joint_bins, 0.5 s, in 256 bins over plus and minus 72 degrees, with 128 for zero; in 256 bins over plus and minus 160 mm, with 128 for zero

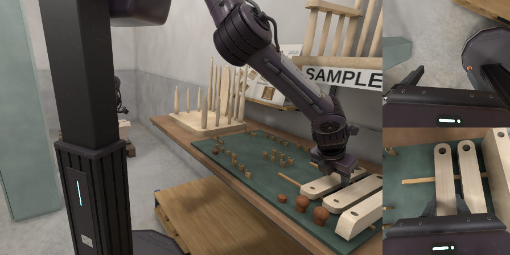R joints -30 31 32 60 -25 -9 41, 229 -668 804, 44 -31 -84, -58 -81 0, 45. L joints 44 43 -124 93 -34 -44 119, 187 269 758, -1 23 -97, -29 -93 -22, 110. Torso joints 926. Base. Camera -504 -499 1162, 86 40 -32, 43 -90 3

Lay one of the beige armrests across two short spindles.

116 124 138 154 124 117 137 82 128 128 128 128 128 128 128 255 128 128 128 128
